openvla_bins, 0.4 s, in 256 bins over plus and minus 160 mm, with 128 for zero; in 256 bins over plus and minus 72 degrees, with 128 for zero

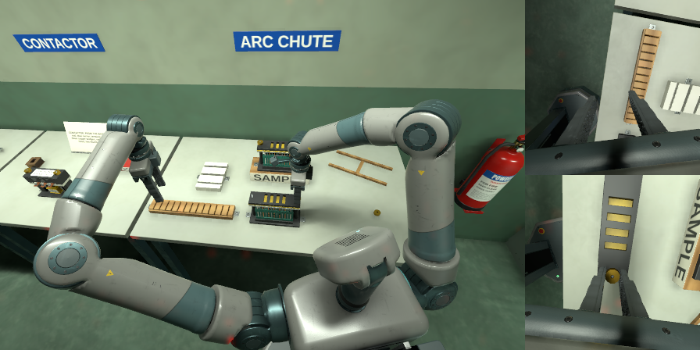R 132 85 971, 5 68 73, 17 -73 67, 24. L -346 53 861, 5 68 73, -17 -71 68, 60. Base. Camera 923, -6 -68 -73

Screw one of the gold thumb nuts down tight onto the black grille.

128 128 128 128 128 128 71 128 128 128 128 128 128 119 128 128 128
